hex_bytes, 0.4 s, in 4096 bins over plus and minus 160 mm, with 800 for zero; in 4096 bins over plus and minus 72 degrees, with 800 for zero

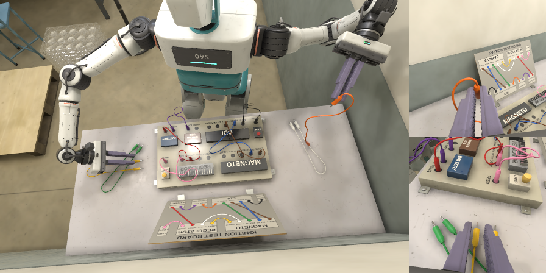R -417 969 278, 72 68 11, 14 0 -99, 22. L 342 608 351, -40 42 -81, -92 -14 38, 9. Base. Camera 1017, -8 93 36, 100 9 0

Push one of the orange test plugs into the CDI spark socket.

7F9801803800800800D405ADB29AFB63F6D69C4FF7800800800
